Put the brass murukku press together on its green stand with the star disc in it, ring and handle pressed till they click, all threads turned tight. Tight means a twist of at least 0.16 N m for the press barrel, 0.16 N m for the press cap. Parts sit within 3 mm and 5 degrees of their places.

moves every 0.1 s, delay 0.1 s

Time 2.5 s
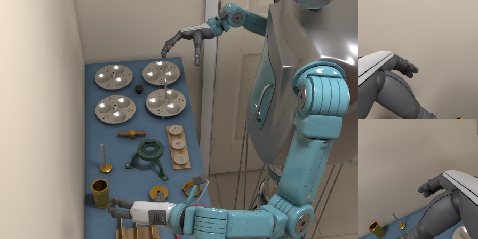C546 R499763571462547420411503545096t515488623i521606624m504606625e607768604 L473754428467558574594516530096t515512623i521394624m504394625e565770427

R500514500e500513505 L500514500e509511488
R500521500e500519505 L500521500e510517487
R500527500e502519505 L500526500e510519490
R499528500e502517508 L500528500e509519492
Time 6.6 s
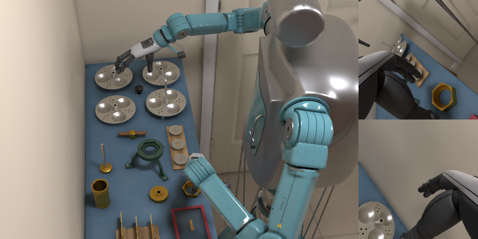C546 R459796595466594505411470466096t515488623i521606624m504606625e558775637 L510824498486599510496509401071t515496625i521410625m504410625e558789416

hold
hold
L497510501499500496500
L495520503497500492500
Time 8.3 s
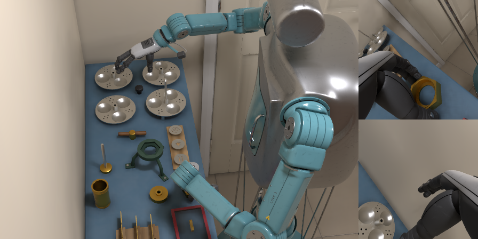C546 R459796595466594505411470466096t515488623i521606624m504606625e558775637 L508842502500600501494501400063t515493625i521415625m504415625e553794427

Lt500496500i500505500m500505500
Lt500496500i500505500m500505500
Lt500496500i500505500m500505500
Lt500501500i500501500m499500500
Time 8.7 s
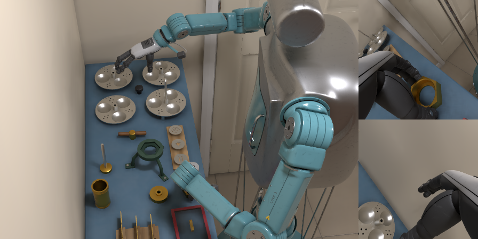C546 R459796595466594505411470466096t515488623i521606624m504606625e558775637 L508842502500600501494501400054t515489625i521420625m504420625e553794427

Lt500496500i500502500m500501500
Lt500490499i500505499m500502499
Lt500485499i500508499m500504499
L500495500
L500487500t501486498i500509499m500506499
L498476502
L495465504500499500500
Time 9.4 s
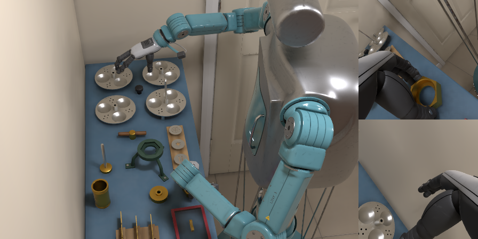C546 R459796595466594505411470466096t515488623i521606624m504606625e558775637 L508839502500600501494501400051t515488625i521422625m504421625e552794426

L487460510500497500500
L478462518500495500500
L469469526500494500500
L463479530500494500500
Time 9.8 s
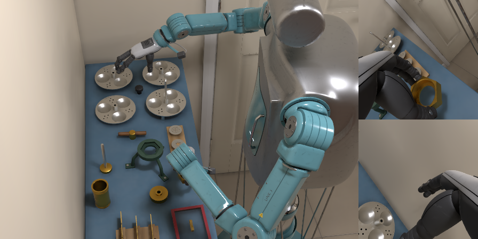C546 R459796595466594505411470466096t515488623i521606624m504606625e558775637 L503824506500600501498501400051t515488624i521422625m504421625e544792429

L460487532500494500500
L459491533500494500500
L460493532500495501500
L463496530500496501500
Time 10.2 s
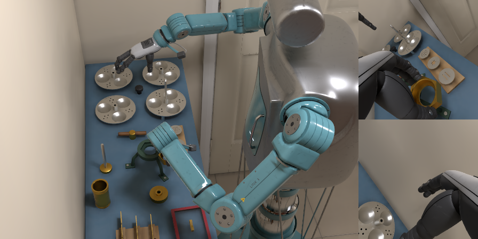C546 R459796595466594505411470466096t515488623i521606624m504606625e558775637 L487818520501600500507500400051t515488624i521422625m504421625e531789444

L471500524500497501500
L481505515500498501500
L491507507500498501500
L497504503
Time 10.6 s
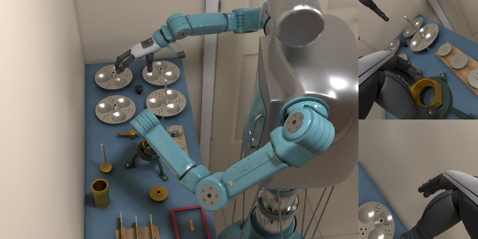C546 R459796595466594505411470466096t515488623i521606624m504606625e558775637 L475817530500600500511500401051t515488624i521422625m504421625e523784456

hold
L500500500
hold
L500501499
L500504499501501500500
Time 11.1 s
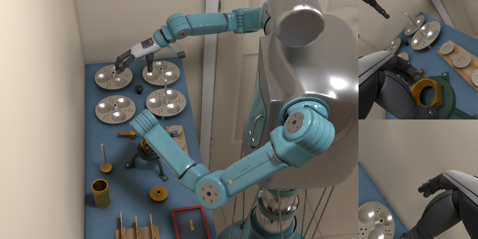C546 R459796595466594505411470466096t515488623i521606624m504606625e558775637 L474819531500600500512500401051t515488624i521422625m504421625e523784457

L499507500502501499500
L499507500
L500505500
L500504500
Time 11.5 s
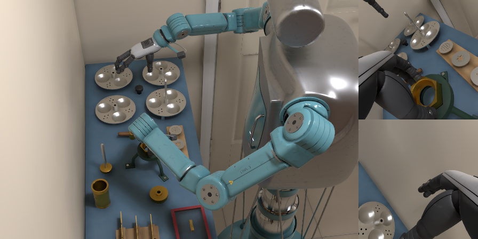C546 R459796595466594505411470466096t515488623i521606624m504606625e558775637 L474821531501600502511502401051t515488624i521422625m504421625e524784457

L500503500
hold
L500502500
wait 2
Lt500493500i500504500m500503500
Lt501500500i500500501m500501500
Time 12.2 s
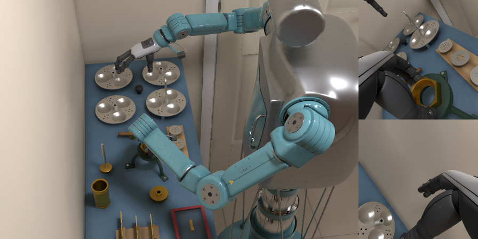C546 R459796595466594505411470466096t515488623i521606624m504606625e558775637 L474822531501600501511501401051t516488624i521422625m504422625e524785457

Lt500501500i500499500m500499500
L500501500t500502500i500499500m500498500
L501498499499500500500t500502500i500497500m500497500
L501493500t500502500i500497500m500496500
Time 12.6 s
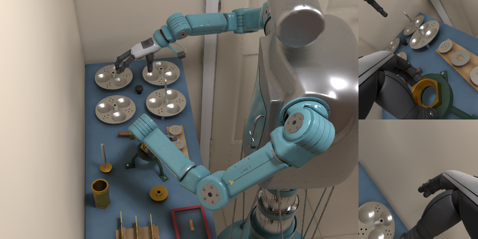C546 R459796595466594505411470466096t515488623i521606624m504606625e558775637 L474822531501600502511502401055t516491624i521420626m504421625e524785457

L500491500t500503500i500496500m500496500
L500492500499500500500t500501500m500496500
hold
Lt499499500i500499500
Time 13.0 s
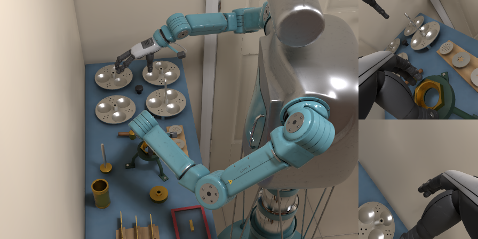C546 R459796595466594505411470466096t515488623i521606624m504606625e558775637 L474819530500600500511500401061t516493624i521416626m504416625e523784457

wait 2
Lt500493500i500505500m500506500
Lt500488500i500510500m500511500
Lt500496500i500502500m500501500
Li500501500m500501500
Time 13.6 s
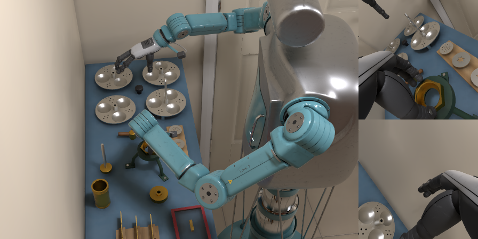C546 R459796595466594505411470466096t515488623i521606624m504606625e558775637 L474819531500600500511500401052t515487624i521420626m504420625e523784457

L500501500t500497500i500504500m500504500
L500502500t500496500m500505500
L500505500m500505500
L500509500t500498500i500503500m500501500
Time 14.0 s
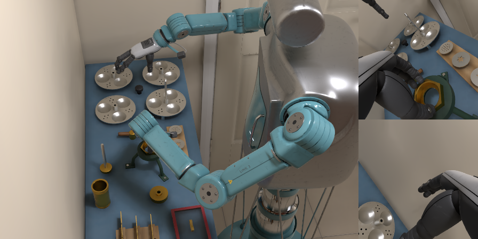C546 R459796595466594505411470466096t515488623i521606624m504606625e558775637 L474819531500600500511500401042t515482624i521425626m504425625e523784457

L500511499t500493499i499506499m500503499
L501513499t501487498i499508498m500504499
L501515498t501486498
L500516498i500508499
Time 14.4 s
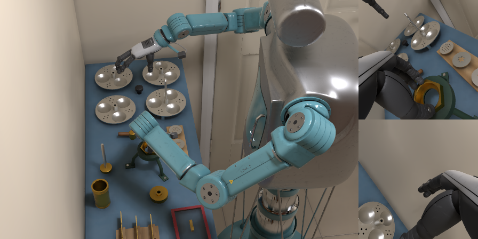C546 R460796595466594505411470466096t515488623i521606624m504606625e558774637 L474820531500600501511501401040t515483624i521429625m504427625e523784457

Lt501487498i500506499
hold
Lt501488498i500505499
Lt501488499m500502500
hold
Rm500499500
Ri498500500m500485500
Ri496500500m500453485
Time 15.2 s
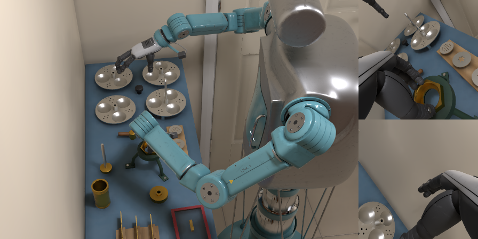C546 R460796595466594505411470466096t515488623i521606624m504606625e558775637 L474820531499600501511501401040t515483624i521429625m504427624e523784457

Ri495500500m501444465
Rm502456453
Ri498500500m502481463
hold
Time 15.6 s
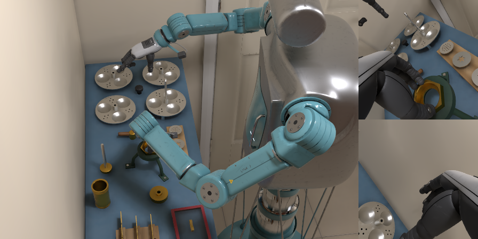C546 R460796595466594505411470466074t515488623i517605624m505549594e558775637 L474820531499600501511501401040t515483624i521429625m504427624e523784457

Rm501498493
Rm500499498
R502504497t500505501i499494501 L501513497t501490499i500503500m500501500
R507508490499502499500t500511501i499489501 L501508497t500496500i500497501m500497501
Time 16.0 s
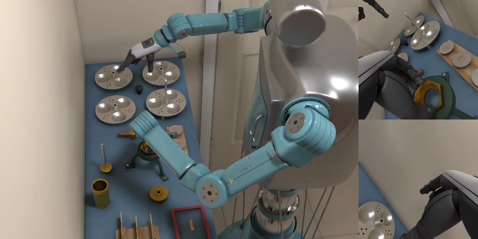C546 R460796595466594505411470466072t515488623i516605624m506543575e558775637 L474820531499600501511501401040t515483624i521429625m504427624e523784457

R516514481497504499500t500512501i500489501 L501502497t500503500i500491501m500492501
R524519472496507499500t500511499i500488495 L501497498t500506500i500489500m500491500
R531523467494510498500t500510494i500487488 L499493494500499501500t500508500i500489500m500491500
R534525464492513498500t500512487i500492492 L497493485500498502500i500493500m500496500
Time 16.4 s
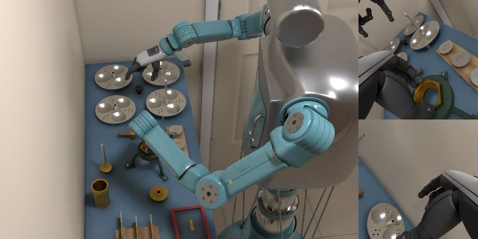C546 R466801587467594504409470472052t515500624i515592625m506543575e562781633 L474819530500600500511500401047t515484624i521423625m504421625e523784457

R534525463490516498500t500505493i500496492 L495494471502496505500t500502500i500498500m500499500
R534525462490519498500t500503494i500499496 L493494459504493509500i500501500
R534525463491519496500t500502498i500497498 L491493450505489512500
R533525463493518493500t499502496i500499498 L491493446505486513500e532511458
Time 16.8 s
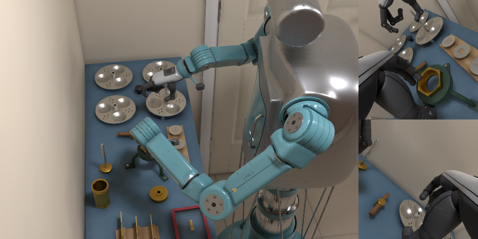C546 R480812572470595498405470497037t516510615i515582613m506543575e573795616 L471816520493600503517504402057t515489624i521417625m504417625e527786447

R532525464495515491500i500500499 L490493445505483512500e534509462
R531524465496512491500t500500498 L489492446504481509500e531505466
R526520470498508493500e514506470 L489492446503481506500e526501470
R519515478499505495500e505502488 L489492446502483504500e522498474
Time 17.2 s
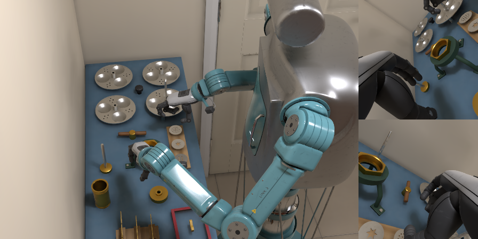C546 R494822556480598494404481521035t515512611i515581612m506543575e584803595 L466813497475597506538516409056t515489624i521418625m504417625e540789430

R512509487e499500499 L489493448501485504500
R505505495500501499500e498500502 L489493450501488504500
L491494456501492503500
L493495467501495503500
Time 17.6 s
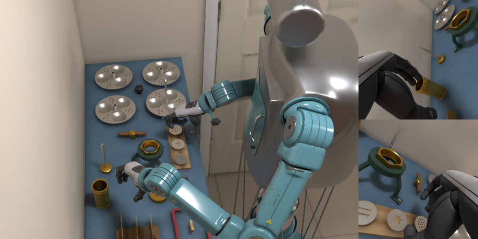C546 R500826550484599494405486526035t515512611i515581612m506543575e585803592 L461809475469595503556521420056t515489624i521418625m504417625e548788419

L495498480500497502500
L498499492
hold
hold
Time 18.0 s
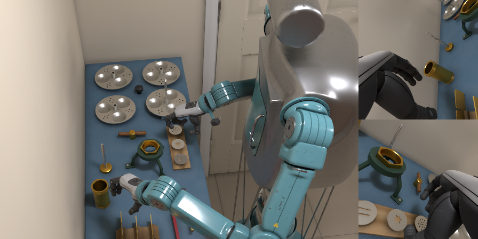C546 R500826550484599494405486526035t515512611i515581612m506543575e585803592 L459808465466594502560523423056t515489624i521418625m504417625e550786415

hold
hold
hold
L500501501
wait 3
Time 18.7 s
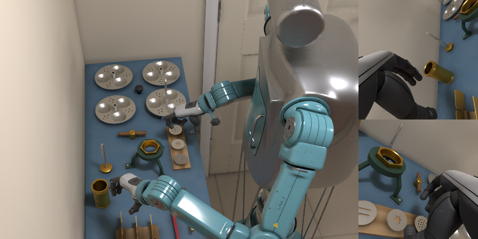C546 R500826550484599494405486526035t515512611i515581612m506543575e585803592 L459808466466594502560523423056t515489624i521418625m504417625e550786415

R498507499501500496500
R495515497502500493500
R492522496503500490500e478502494 L500500500
R492525496504500488500e472501498
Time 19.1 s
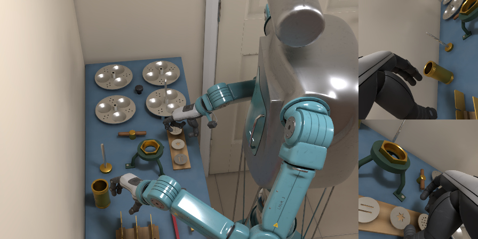C546 R499830549491599496404492526035t515512611i515581612m506543575e583804590 L459808466466594502560523423056t515489624i521418625m504417625e550786415

R495524498503500492500e481500501
R498521499501500497500
R500518500
R500515501
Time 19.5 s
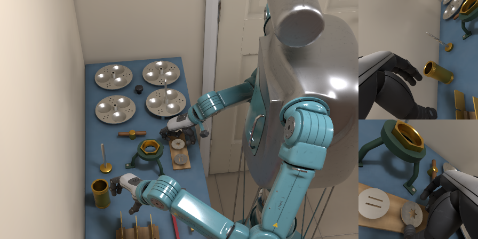C546 R497840548500600500403500526035t515512611i515581612m506543575e575804590 L459808466466594502560523423056t515489624i521418625m504417625e550786415

R499509500
R500503500
hold
R500500500
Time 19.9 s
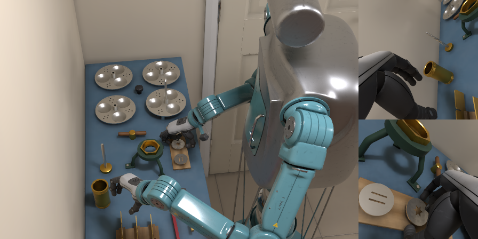C546 R497843548500600500403500526035t515512611i515581612m506543575e576804590 L459808466466594502560523423056t515489624i521418625m504417625e550786415

hold
Rt501505496i501495496
hold
hold
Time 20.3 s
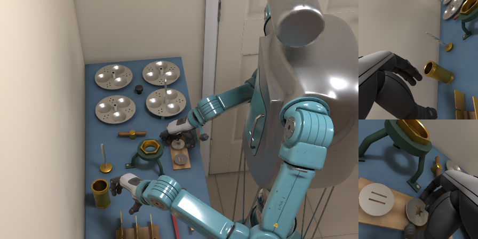C546 R497843548500600499403500526034t516513610i516580611m506543575e576804590 L459808466466594502560523423056t515489624i521418625m504417625e550786415

Rt500504498i500497499
Rt500505499i500495500
hold
Rt500500499i500499500
Rt500502499i500498498m500500498
